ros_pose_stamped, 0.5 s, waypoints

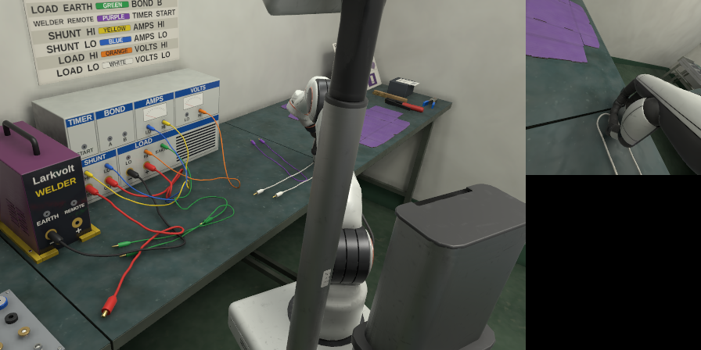R 655 -423 -3, 7 -3 -100, -33 -95 0, 0, tips 25 59 155, 27 75 157, 9 64 90, -15 61 80, -31 59 73. Base. Camera -440 486 717, 75 -44 -49, -47 -88 8
pose: {position: {x: 0.6549, y: -0.4230, z: -0.0025}, orientation: {x: 0.985, y: -0.166, z: 0.039, w: 0.007}}
gripper: {position: 0.0000}
thumb: {thumb_x: 0.0247, thumb_y: 0.0586, thumb_z: 0.1549}
index: {index_x: 0.0274, index_y: 0.0748, index_z: 0.1568}
middle: {middle_x: 0.0092, middle_y: 0.0636, middle_z: 0.0897}
ring: {ring_x: -0.0145, ring_y: 0.0610, ring_z: 0.0800}
little: {little_x: -0.0311, little_y: 0.0592, little_z: 0.0727}
base: {forward: 0.0000, left: 0.0000, turn_left: 0.000}

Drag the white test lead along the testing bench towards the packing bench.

pose: {position: {x: 0.6555, y: -0.4229, z: 0.0032}, orientation: {x: 0.985, y: -0.165, z: 0.039, w: 0.007}}
gripper: {position: 0.0167}
thumb: {thumb_x: 0.0244, thumb_y: 0.0388, thumb_z: 0.1553}
index: {index_x: 0.0238, index_y: 0.0936, index_z: 0.1566}
middle: {middle_x: 0.0082, middle_y: 0.0619, middle_z: 0.1049}
ring: {ring_x: -0.0144, ring_y: 0.0584, ring_z: 0.0900}
little: {little_x: -0.0301, little_y: 0.0564, little_z: 0.0805}
base: {forward: 0.0001, left: 0.0000, turn_left: 0.000}
